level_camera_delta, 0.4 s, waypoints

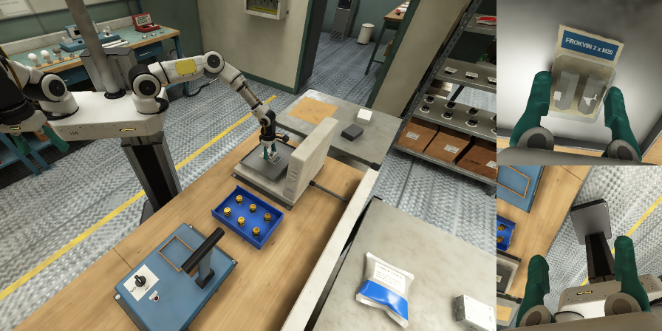R -491 368 412, 0 100 0, -99 0 -13, 72. L 116 761 827, 14 99 -10, -60 0 -80, 57. Camera 1727, 1 72 70, 100 -1 0

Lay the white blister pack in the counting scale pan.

R500500500500500500500 L500500500500500500515
